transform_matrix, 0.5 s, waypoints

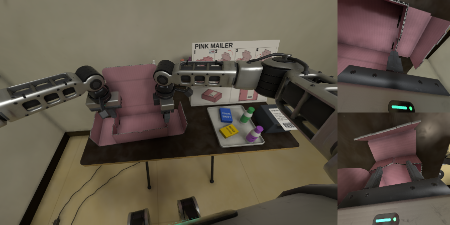R 474 -77 78, 8 0 -100, -100 3 -8, 66. L 513 144 74, 14 -1 -99, 4 100 0, 0. Base. Head -12 50. Camera 114 -16 513, 63 -13 -76, -21 -98 0
right matrix: -0.032 -0.997 0.077 0.474 -0.999 0.032 0.002 -0.077 -0.004 -0.077 -0.997 0.078; gripper: 0.066
left matrix: -0.989 0.039 0.145 0.513 0.038 0.999 -0.008 0.144 -0.145 -0.002 -0.989 0.074; gripper: 0.000
base: 0.000 0.000 0.000
head: -0.210 0.872

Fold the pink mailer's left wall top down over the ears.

right matrix: -0.036 -0.999 -0.017 0.473 -0.999 0.036 0.002 -0.077 -0.001 0.017 -1.000 0.062
left matrix: -0.978 0.041 0.205 0.514 0.036 0.999 -0.026 0.184 -0.206 -0.018 -0.978 0.112
